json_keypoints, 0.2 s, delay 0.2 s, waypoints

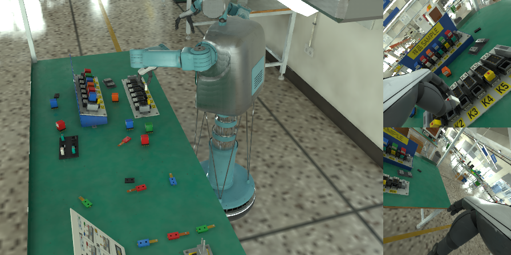R 441 -321 1076, 0 0 -100, 100 0 0, 96, tips 15 -11 123, 21 104 124, 4 105 125. L 471 94 885, -1 0 -100, -70 -72 0, 8, tips 15 -35 124, 22 -57 125, 4 -58 125. Base. Camera -619 1693 1993, 36 -72 -59, -89 -46 3
{"right": {"points": [441.5, -320.2, 1195.9, 383.5, -320.4, 1076.0, 499.5, -320.6, 1075.9], "thumb": [15.3, -10.9, 123.4], "index": [21.3, 104.2, 124.3], "middle": [4.0, 105.2, 125.2]}, "left": {"points": [471.8, 93.9, 1005.4, 461.0, 84.5, 885.4, 480.2, 104.2, 885.3], "thumb": [15.4, -35.1, 123.8], "index": [21.7, -57.0, 125.1], "middle": [4.3, -58.1, 125.2]}, "base": [0.0, 0.0, 0.000]}

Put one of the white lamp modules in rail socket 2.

{"right": {"points": [441.6, -320.1, 1196.0, 383.5, -320.2, 1076.1, 499.5, -320.3, 1076.0], "thumb": [14.7, -11.6, 123.2], "middle": [4.1, 105.8, 125.1]}, "left": {"points": [484.7, 91.1, 991.4, 477.2, 83.8, 871.4, 491.2, 98.0, 871.3], "thumb": [16.5, -46.3, 120.2], "index": [21.0, -49.4, 122.2], "middle": [4.4, -54.4, 123.7]}, "base": [0.2, 0.2, 0.000]}
